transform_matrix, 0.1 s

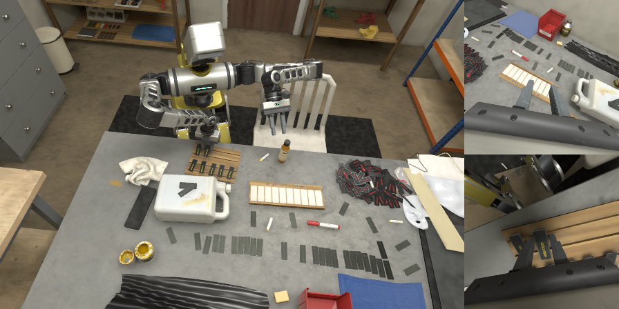R 249 -16 728, 5 -3 -100, 47 88 0, 32. L 434 240 1003, 76 0 -64, 0 -100 0, 32. Base. Camera 1090 -158 1848, -56 18 -81, 25 97 4
right matrix: -0.883 0.466 0.048 0.249 0.466 0.885 -0.027 -0.016 -0.055 -0.002 -0.998 0.728; gripper: 0.032
left matrix: 0.645 -0.004 0.764 0.434 -0.002 -1.000 -0.003 0.240 0.764 0.000 -0.645 1.003; gripper: 0.032
base: 0.000 0.000 0.000

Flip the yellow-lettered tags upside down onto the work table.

right matrix: -0.884 0.465 0.045 0.249 0.465 0.885 -0.025 -0.016 -0.051 -0.001 -0.999 0.728; gripper: 0.038
